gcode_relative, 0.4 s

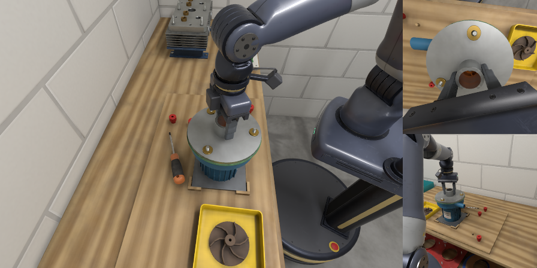R 393 382 208, 0 0 -100, -76 65 0, 49. Base. Camera 262 693 596, 33 -52 -78, -85 -53 0

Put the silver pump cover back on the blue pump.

G91 G1 X-0.6 Y0.1 Z-1.9 A-0.1 B0.1 C0.0 S66.3
